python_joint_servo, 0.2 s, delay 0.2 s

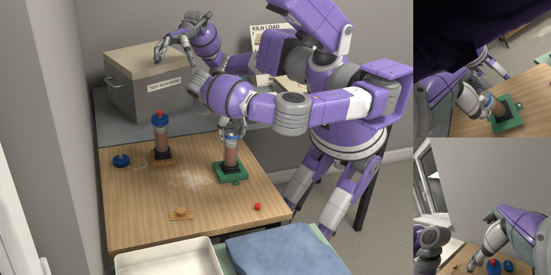R joints 37 63 38 124 -88 71 -135, 441 -301 361, 36 70 -62, 92 -17 35, 96, tips 15 -12 123, 21 106 124, 4 106 125, -13 107 122. L joints 120 -5 -90 72 127 -105 -110, 370 -103 150, 0 0 -100, 98 -21 0, 42, tips 15 -18 125, 24 -74 125, 6 -74 125, -10 -43 56. Torso joints 413. Base. Camera 1072 714 818, -50 -68 -53, -81 59 0
right.servo_j([0.641, 1.091, 0.671, 2.161, -1.534, 1.234, -2.349])
right.gripper.move(0.096)
right.move_thumb(0.015, -0.012, 0.123)
right.move_index(0.021, 0.106, 0.124)
right.move_middle(0.004, 0.106, 0.125)
right.move_ring(-0.013, 0.107, 0.122)
left.servo_j([2.100, -0.093, -1.571, 1.254, 2.221, -1.838, -1.926])
left.gripper.move(0.042)
left.move_thumb(0.015, -0.018, 0.125)
left.move_index(0.024, -0.074, 0.125)
left.move_middle(0.006, -0.074, 0.125)
left.move_ring(-0.010, -0.043, 0.056)
torso.move(0.413)
base.move(0.000, 0.000, 0.000)

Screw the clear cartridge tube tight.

right.servo_j([0.641, 1.091, 0.670, 2.161, -1.534, 1.234, -2.349])
left.servo_j([2.102, -0.038, -1.574, 1.302, 2.250, -1.741, -1.784])
left.gripper.move(0.044)
left.move_thumb(0.015, -0.017, 0.125)
left.move_index(0.024, -0.076, 0.126)
left.move_middle(0.006, -0.076, 0.126)
left.move_ring(-0.010, -0.042, 0.056)
